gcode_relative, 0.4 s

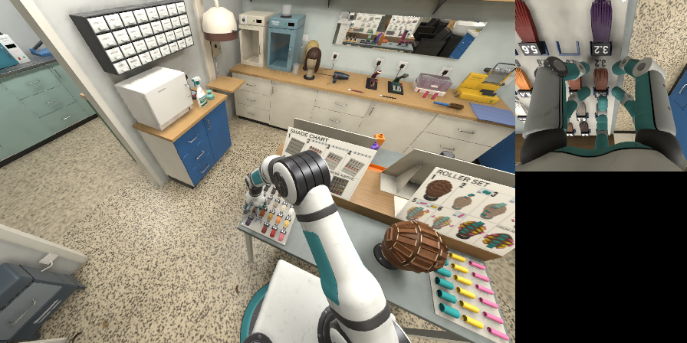R 425 428 40, 0 0 -100, 81 58 0, 47, tips 0 -41 147, 38 -13 146, 16 21 147, -13 24 145, -25 -8 146. Base. Head 25 50. Camera 12 223 903, 58 27 -77, 42 -91 0

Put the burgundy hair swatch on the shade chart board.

G91 G1 X-1.0 Y-0.6 Z17.2 A0.0 B0.0 C0.0 S45.9
M100 (ring) -0.5 -6.3 0.9
